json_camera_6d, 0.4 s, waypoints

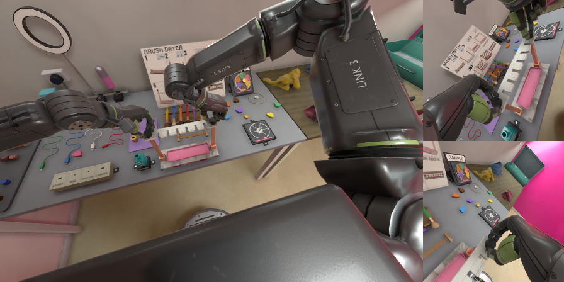R 6 -84 535, 0 55 83, 88 -39 26, 18, tips 15 30 124, 23 63 125, 6 63 125, -10 40 63, -21 40 56. L -230 -31 498, -1 55 83, -34 78 -52, 18, tips 16 -31 124, 24 -64 125, 6 -64 124, -10 -40 61, -21 -39 55. Base. Head -16 56. Camera 625, 0 -55 -83
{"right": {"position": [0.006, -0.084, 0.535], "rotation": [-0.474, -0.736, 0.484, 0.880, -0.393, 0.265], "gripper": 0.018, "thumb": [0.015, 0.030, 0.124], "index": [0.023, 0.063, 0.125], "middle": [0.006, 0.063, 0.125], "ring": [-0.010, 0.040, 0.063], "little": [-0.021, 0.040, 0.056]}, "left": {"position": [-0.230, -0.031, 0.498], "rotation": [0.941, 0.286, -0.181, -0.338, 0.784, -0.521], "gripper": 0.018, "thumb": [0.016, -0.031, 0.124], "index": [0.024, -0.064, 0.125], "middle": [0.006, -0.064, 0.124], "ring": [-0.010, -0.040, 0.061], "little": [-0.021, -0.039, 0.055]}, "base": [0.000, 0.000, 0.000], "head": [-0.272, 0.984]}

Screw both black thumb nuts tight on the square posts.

{"right": {"position": [0.006, -0.085, 0.535], "rotation": [0.029, -0.834, 0.551, 1.000, 0.024, -0.015], "gripper": 0.003, "thumb": [0.016, 0.038, 0.122], "index": [0.023, 0.060, 0.124], "middle": [0.006, 0.057, 0.123], "ring": [-0.010, 0.040, 0.059], "little": [-0.021, 0.040, 0.054]}, "left": {"position": [-0.229, -0.031, 0.498], "rotation": [0.644, 0.642, -0.416, -0.765, 0.538, -0.354], "gripper": 0.003, "thumb": [0.017, -0.049, 0.118], "index": [0.022, -0.054, 0.122], "middle": [0.006, -0.055, 0.121], "ring": [-0.010, -0.041, 0.058], "little": [-0.021, -0.040, 0.052]}, "base": [0.000, 0.000, 0.000], "head": [-0.272, 0.984]}
